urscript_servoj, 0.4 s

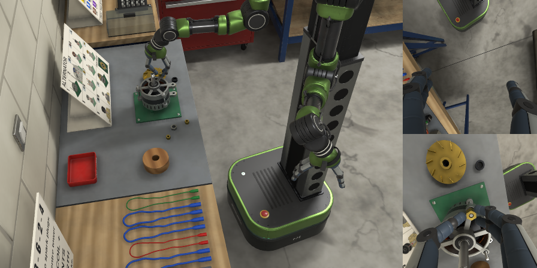R joints 13 -2 93 -8 -55 -167, 496 -330 142, -4 2 -100, -91 40 5, 14, tips 0 -16 145, 12 15 146, -12 16 147. L joints 51 -14 124 -42 -106 -101, 198 481 256, 0 0 -100, -81 59 0, 126, tips 0 75 145, 12 -74 147, -12 -74 147. Torso joints 832. Base. Camera 798 1129 1439, -20 -62 -76, -94 34 -3
servoj([0.2318, -0.0295, 1.6237, -0.1369, -0.9563, -2.9158]) # right
rq_move(226) # right
set_thumb([0.000, -0.016, 0.145]) # right
set_index([0.012, 0.015, 0.146]) # right
set_middle([-0.012, 0.016, 0.147]) # right
servoj([0.8985, -0.2498, 2.1613, -0.7304, -1.8565, -1.7628]) # left
rq_move(0) # left
set_thumb([0.000, 0.075, 0.145]) # left
set_index([0.012, -0.074, 0.147]) # left
set_middle([-0.012, -0.074, 0.147]) # left
set_torso([0.832])
set_base([0.000, 0.000, 0.0000])

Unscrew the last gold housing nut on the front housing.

servoj([0.1492, 0.0257, 1.5532, -0.5447, -1.2162, -2.1042]) # right
rq_move(208) # right
set_thumb([0.000, -0.020, 0.145]) # right
set_index([0.012, 0.020, 0.146]) # right
set_middle([-0.012, 0.020, 0.147]) # right
servoj([0.8968, -0.2486, 2.1604, -0.7311, -1.8578, -1.7621]) # left
set_base([0.000, 0.000, 0.0004])
